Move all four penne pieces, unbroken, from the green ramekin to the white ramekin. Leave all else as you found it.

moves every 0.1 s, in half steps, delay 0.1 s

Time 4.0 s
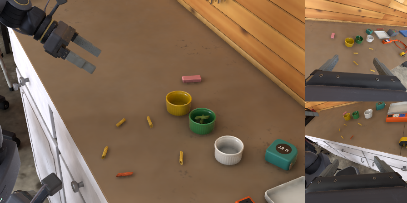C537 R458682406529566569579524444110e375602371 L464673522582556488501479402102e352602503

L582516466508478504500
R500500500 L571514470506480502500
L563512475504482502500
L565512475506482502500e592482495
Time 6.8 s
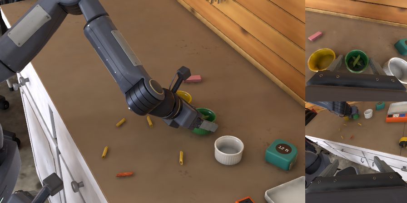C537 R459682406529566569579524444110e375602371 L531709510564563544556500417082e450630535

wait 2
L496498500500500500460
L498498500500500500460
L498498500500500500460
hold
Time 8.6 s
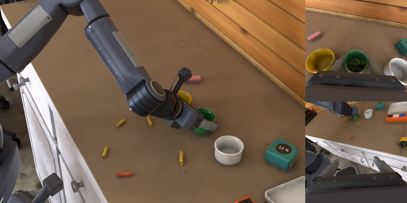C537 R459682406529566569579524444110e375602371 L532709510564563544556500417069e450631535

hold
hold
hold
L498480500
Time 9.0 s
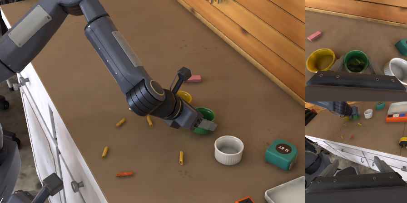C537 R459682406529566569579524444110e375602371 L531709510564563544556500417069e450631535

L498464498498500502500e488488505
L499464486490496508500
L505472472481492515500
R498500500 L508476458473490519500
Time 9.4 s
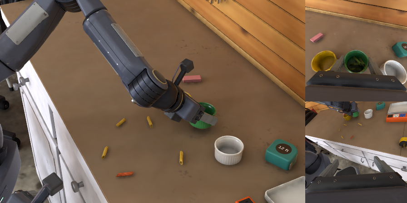C537 R459682406529566569579524444110e375601371 L532704508561568542558499419069e448629535

L508478452471488521500
L507476448471488521500
L511472443471486519500
L513474441469486518500
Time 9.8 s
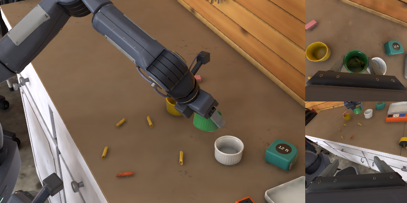C537 R459682406529566569579524444110e375601371 L534700499547582532565493424069e451630533

L513480441469486518500
L513484437469484518500
L513490439469484516500
L513494441469484516500
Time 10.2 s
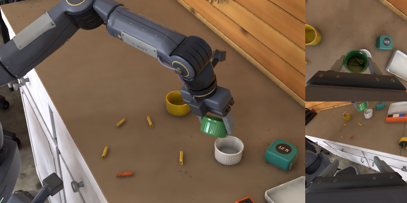C537 R459682406529566569579524444110e375601371 L537695484530594514576485436069e458635527

L511496447469484514500
L512498451469484512500
L510500455467484512500
L508502464467484512500
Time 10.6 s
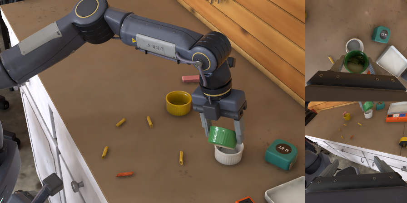C537 R459682406529566569579524444110e375601371 L540695473519598494584480450069e463642521

L505502474468484510500
L501500484472486507500
L500498492480490503500
L498498498490496502500
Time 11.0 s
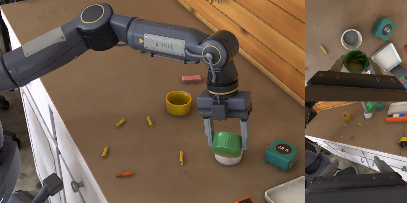C537 R459682406529566569579524444110e375601371 L541696468514596474591477464069e465647522

L498498498496500500500
hold
hold
L500500502492496502500
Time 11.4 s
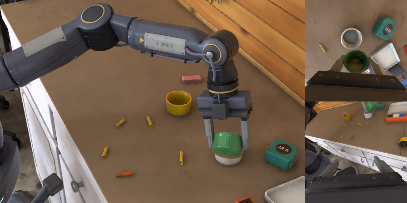C537 R459682406529566569579524444110e375601371 L541696468514595472591476466069e465648523

L502502504482492505500
L504504508474488505500
L504502508470486506500
L504502508468486504500
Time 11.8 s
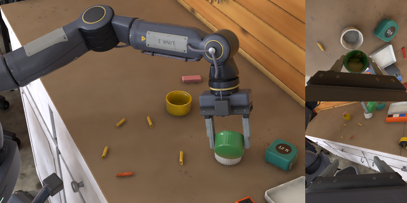C537 R459682406529566569579524444110e375601371 L542697469513591460594475475069e465651526

L504504508468488504500
L502504510468488504500
L502502510466488504500e488544543
L501498510466488502500e488546543
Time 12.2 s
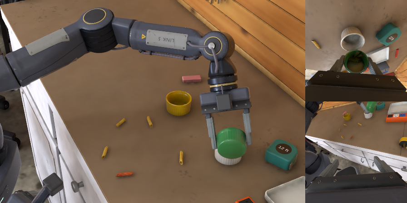C537 R459682406529566569579524444110e375601371 L544698471515579441596474491069e463657535

L501496512466490500500
L501494510468494500500
L498496508470498500500
L498498506474498501500
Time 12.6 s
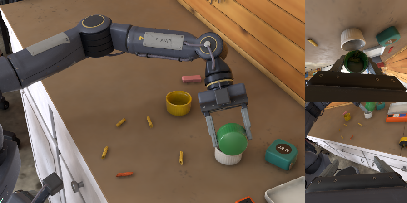C537 R459682406529566569579524444110e375602371 L544697473519563424597474503069e460666544

L498496506478500501500
L498496504480500499500
L496496502480500499500e498542508
L496496504480500501500
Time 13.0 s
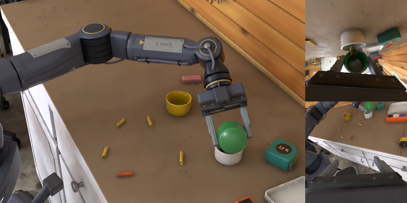C537 R459682406529566569579524444110e375602371 L545697474519551416597476507069e459674547

L498498504482500501500e498544500
L498498502484500499500
L498498502488500499500
hold
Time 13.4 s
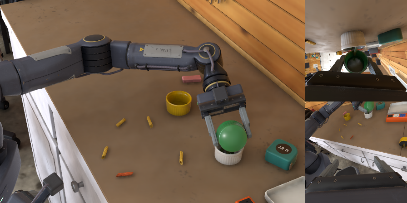C537 R459682406529566569579524444110e375601371 L545697475519538409597477510069e458683548

hold
hold
hold
hold
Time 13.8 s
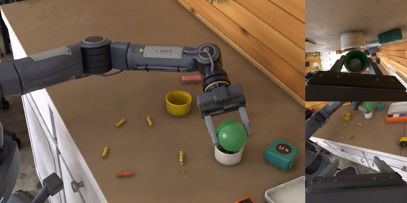C537 R459682406529566569579524444110e375601371 L545697475519537409597477511069e458684548

L496498498
hold
hold
L498496498
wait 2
L498498496510500499500
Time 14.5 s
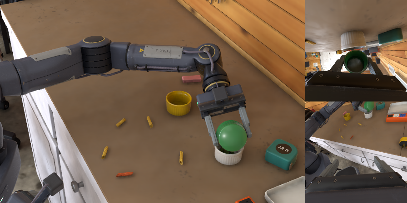C537 R459682406529566569579524444110e375601371 L544697475519537409597477511069e458684548

L498498494520500501500
L496498492528500501500
L496500490536500498500
L497498488538500498500
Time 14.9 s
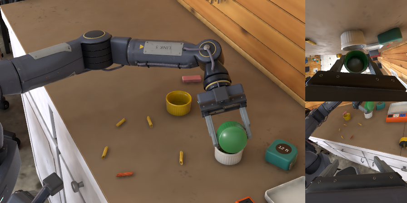C537 R459682406529566569579524444110e375601371 L544697474519548414597476508069e459678547

L497498490538502500500
L496500490536506500500
L495498488536510498500
L493496486536512498500
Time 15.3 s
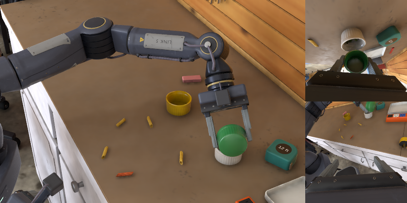C537 R459682406529566569579524444110e375601371 L544698472517570431597474498069e462666542

L493494486536512496500
L491492486536512496500
L491490488534514494500
L490490491534514494500
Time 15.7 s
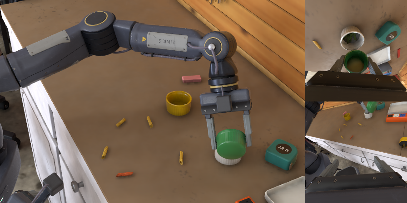C537 R459682406529566569579524444110e375601371 L543697469514586450595475483069e465657532

L490492493534514494500
L492492496534516492500
L492494502534516492500
L491494512532516490500
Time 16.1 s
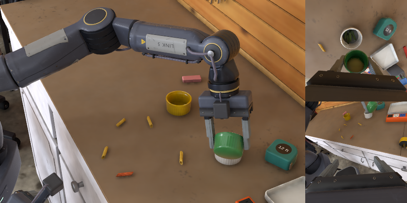C537 R459682406529566569579524444110e375601371 L542696468514595471591477466069e466650523

L491494524532516490500
L490494537531516488500
L486494541531516488500
L484496547531514486500
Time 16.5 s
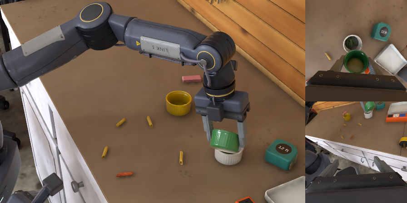C537 R459682406529566569579524444110e375601371 L540695472519598493584480450069e465645521

L485498551531514486500
L483502555529516487500
L483504559531516484500
L483508559529514485500
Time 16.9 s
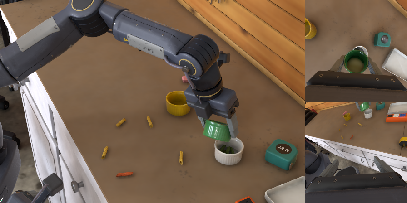C537 R459682406529566569579524444110e375601371 L537695483529595513576485437069e460639526

L483512561529514483500
L483518557529514483500
L483524557529514481500e475488525
L485522553529514481500e479490521
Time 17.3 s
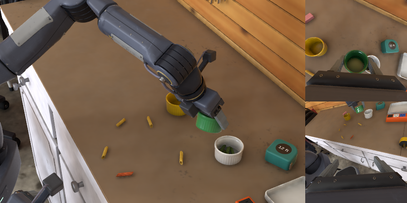C537 R459682406529566569579524444110e375601371 L534698496544585529567491426069e453633533

L486516549529512479500e483490515
L488508543527510479500
L490510537525510481500
L493522520515506487500
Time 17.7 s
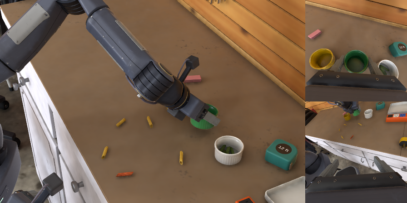C537 R459682406529566569579524444110e375602371 L532703507559570541559498419069e449630536

L496534506
L498530500502500498500
L498514500
L496502500500500500500
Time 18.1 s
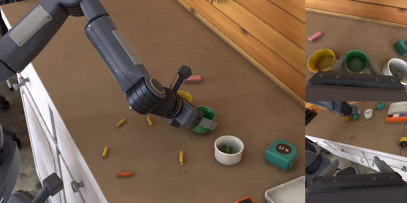C537 R459682406529566569579524444110e375602371 L531709510564563544556500417069e451633537

hold
hold
hold
L500498500500500500513
hold
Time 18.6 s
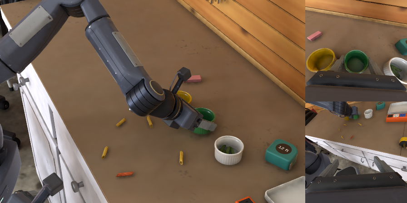C537 R459682406529566569579524444110e375602371 L531709510564563544556500417069e451633537

hold
hold
hold
hold
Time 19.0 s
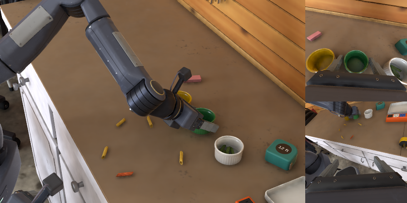C537 R459682406529566569579524444110e375602371 L531709510564563544556500417082e451633537

L494494498
L490484495
L481464487500500500528
L469442480
L463424476
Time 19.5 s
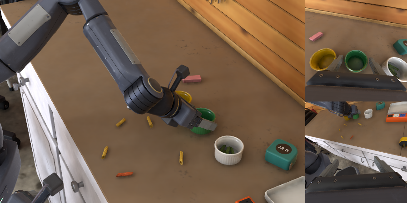C537 R459682406529566569579524444110e375602371 L530706508564563544556500417082e449630536

L461414474
L461412474e460456492
L463414476e460462494
L469426482
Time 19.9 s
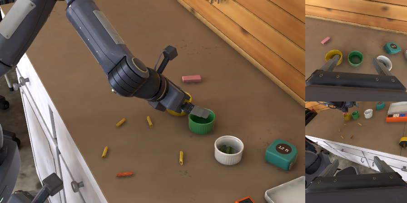C537 R458682406529566569579524444110e375602371 L522688503564563543556500417110e440620534

L477444485
L486468491
L494486496
hold
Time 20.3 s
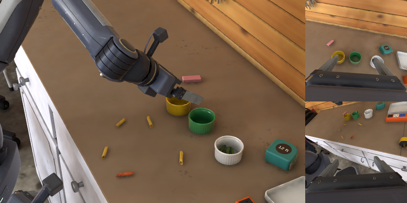C537 R459682406529566569579524444110e375602371 L517677500564563544556500417110e434614533

hold
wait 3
L498500502
hold
hold
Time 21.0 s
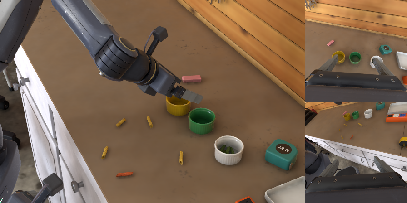C537 R459682406529566569579524444110e375602371 L517676500564563544556500417110e434614533

hold
hold
hold
hold
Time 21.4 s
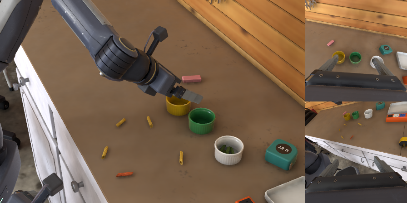C537 R459682406529566569579524444110e375602371 L517676500564563544556500417110e434614533

hold
hold
hold
hold
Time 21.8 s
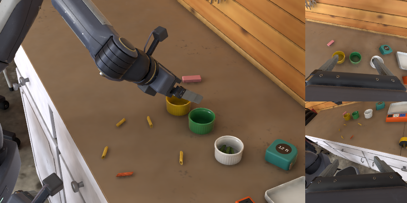C537 R459682406529566569579524444110e375602371 L517676500564563544556500417110e434614533

done
